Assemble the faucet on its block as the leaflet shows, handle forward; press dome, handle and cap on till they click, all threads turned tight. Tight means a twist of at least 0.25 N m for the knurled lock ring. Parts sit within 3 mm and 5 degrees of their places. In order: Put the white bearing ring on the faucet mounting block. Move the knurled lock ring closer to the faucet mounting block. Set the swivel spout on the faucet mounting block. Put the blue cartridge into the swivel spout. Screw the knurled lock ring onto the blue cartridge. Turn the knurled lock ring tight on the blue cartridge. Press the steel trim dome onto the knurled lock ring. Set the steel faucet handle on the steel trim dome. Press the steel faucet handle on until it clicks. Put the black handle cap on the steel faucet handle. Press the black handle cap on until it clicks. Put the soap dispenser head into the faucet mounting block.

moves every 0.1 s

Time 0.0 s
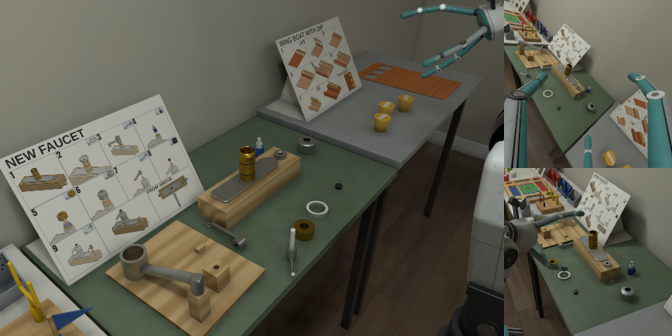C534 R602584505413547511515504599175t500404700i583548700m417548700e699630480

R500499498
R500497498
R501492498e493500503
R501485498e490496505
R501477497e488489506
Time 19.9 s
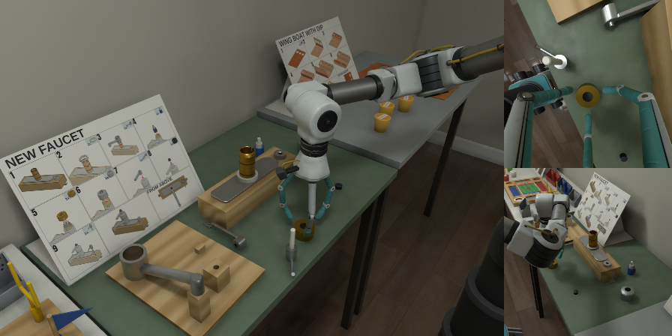C534 R532669444498600500499500600067t500459699i535520700m466520700e608593491

R500517499
R500509499
hold
R500501499
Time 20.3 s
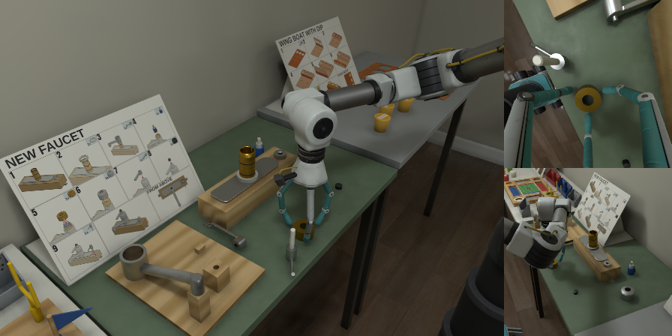C534 R532673444500600499499501600067t500459699i535520700m466520700e608595490

hold
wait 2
R500500499t500505500i495497500m505497500
R500501498t500511500i490494500m510494500
R499502498t500511500
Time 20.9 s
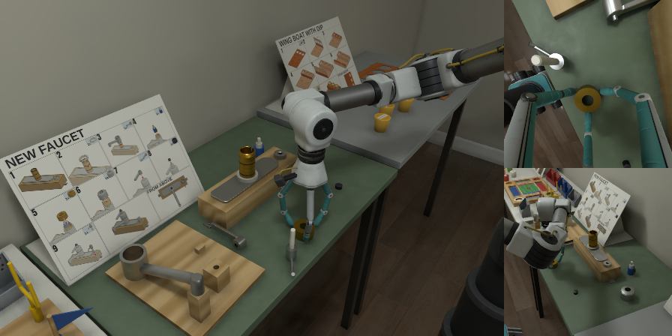C534 R532674444500600499499501600051t500468699i528516700m473516700e608595490

R499502498t500510498i487492497m513492497
Rt500524493i470482489m530482489
Rt500537486i454473477m547473477
Rt500538486i453472477m548473476
R500500499t500535487i454473478m546474477
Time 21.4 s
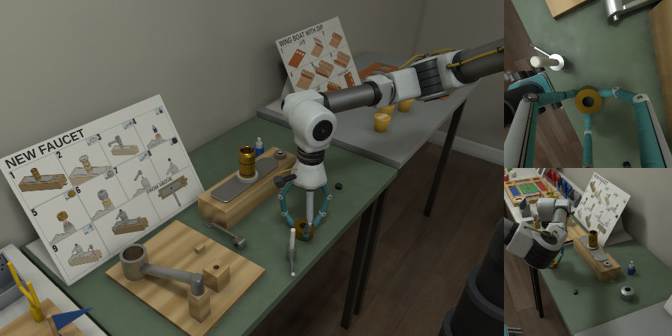C534 R532674443500600499499501600045t500472698i525515699m475514699e608595489

hold
Rt500534488
R500499500t500536487i453472477m548473476
R501493503
R502487510
R505485526
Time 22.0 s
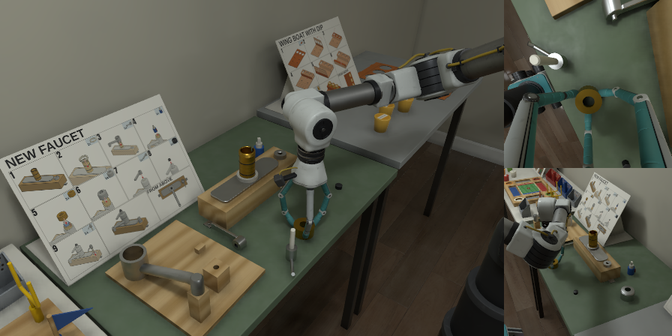C534 R532673445500600500499500600045t500472698i525515699m475515699e608594490

R509486542
R511490553e529487518
R513494559
R513499560
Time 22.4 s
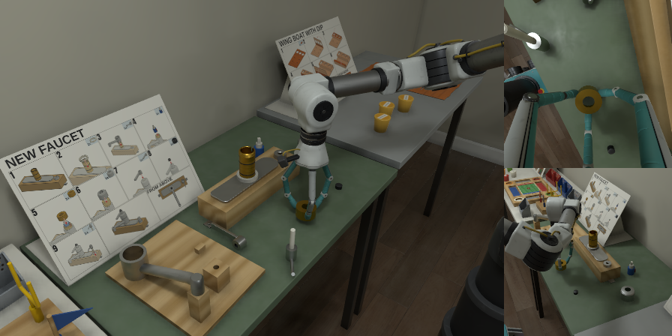C534 R534670457500600499499501600045t500472698i525515699m475515699e616590496

R512502558
R510506547t500534488m548474477
R507509535501500500500
R505510519
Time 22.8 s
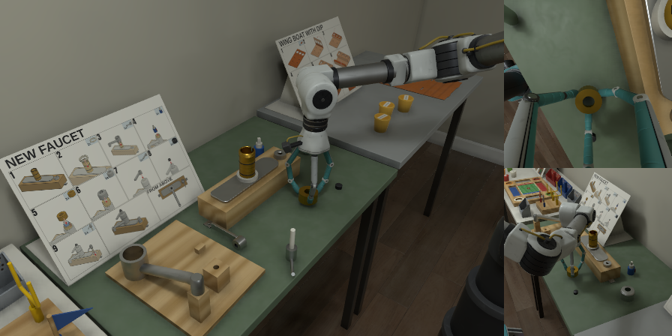C534 R538672475500600499499501600045t500472698i526515699m476515699e623587499

R502509509
hold
R500502499
Ri452474477
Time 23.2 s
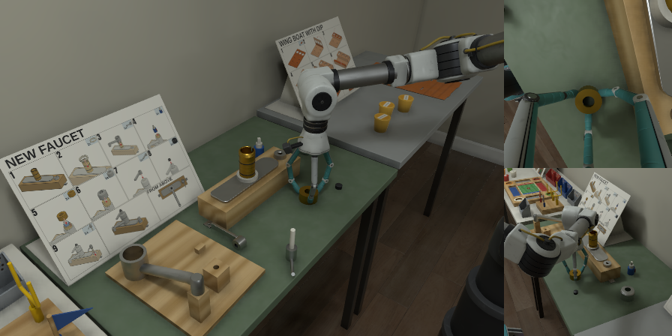C534 R538674479500600500499500600045t500472698i526515699m476515699e624588499

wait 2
Rt500518495i474485491m526486491
R500499499t500499500i500499500m500500501
Ri501500500m499500500
Rt500499500i501500500m499500500
Rt500499500i501500500m499501500
Rt500498500i502501500m499501500
Rt500492501i506503500m493504500
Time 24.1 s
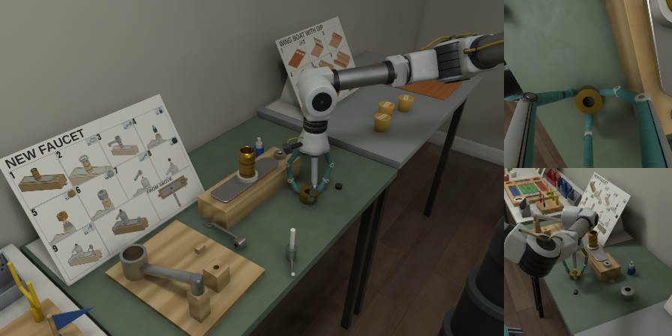C534 R538675479500600500499500600051t500469698i529517699m473517700e624588499

Ri505503500m494503500
hold
R498490497500500501500t500496501i503502501m496501500
R495474493500500504500t500496501i504502501m496502500
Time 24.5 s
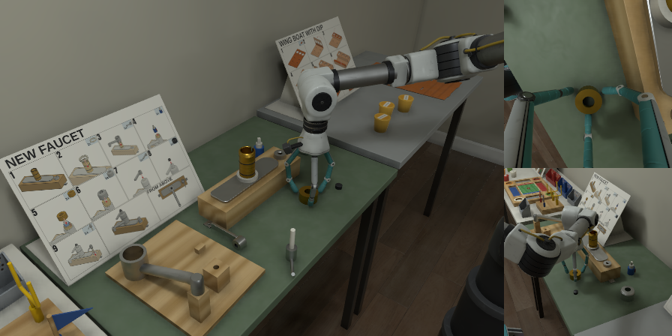C534 R538675479500600500499500600064t500461699i533520699m467520700e624588499

R486463486501501509500
R477464478501502515500m498501500
R468471470502502519500
R463478466502502522500
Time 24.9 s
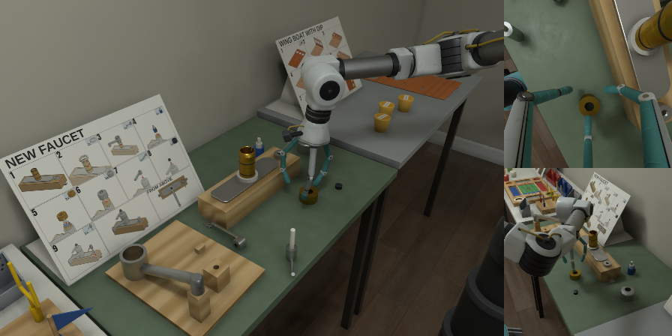C534 R531664473487599501501499600072t500458700i537521700m463522699e625586501

R461480464502502523500
R460482463501502524500t500499500
R460483463501502524500
R460484463501502524500
